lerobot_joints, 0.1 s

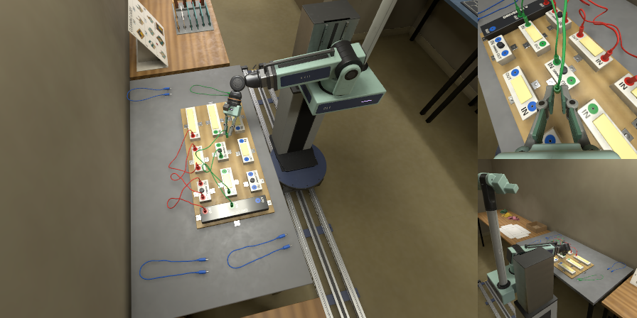R joints 96 80 8 8 45 -66 -78, 137 -546 100, 61 -36 -70, -53 -85 -3, 12. Torso joints 705. Base. Camera 881 -663 1096, -50 12 -86, 22 98 0
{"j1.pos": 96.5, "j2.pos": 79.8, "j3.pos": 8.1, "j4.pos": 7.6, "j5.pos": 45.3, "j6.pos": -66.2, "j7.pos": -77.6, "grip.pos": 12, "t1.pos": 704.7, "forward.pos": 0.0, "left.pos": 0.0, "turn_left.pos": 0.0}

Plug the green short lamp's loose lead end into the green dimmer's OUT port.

{"j1.pos": 95.5, "j2.pos": 78.5, "j3.pos": 21.9, "j4.pos": 21.4, "j5.pos": 45.7, "j6.pos": -64.2, "j7.pos": -80.6, "grip.pos": 0, "t1.pos": 704.7, "forward.pos": 0.0, "left.pos": 0.0, "turn_left.pos": 0.0}
